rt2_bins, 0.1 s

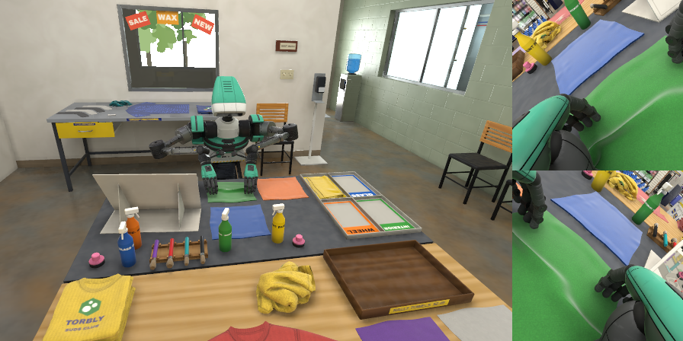R 578 -150 23, 3 8 -100, 99 13 4, 72, tips 15 4 124, 21 90 126, 4 90 126, -12 91 122, -27 89 109. L 600 33 22, 1 -8 -100, -98 18 -2, 72, tips 15 -3 124, 21 -90 126, 4 -90 125, -12 -90 121, -27 -92 108. Base. Camera 2059 -289 806, -88 23 -41, 23 97 4

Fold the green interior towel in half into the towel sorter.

0 128 128 127 128 128 128 66 128 128 128 128 128 128 128 128 128 128 128 128 128 128 128 128 128 127 128 128 128 63 128 128 128 128 128 128 128 128 128 128 128 128 128 128 128 128 128 128
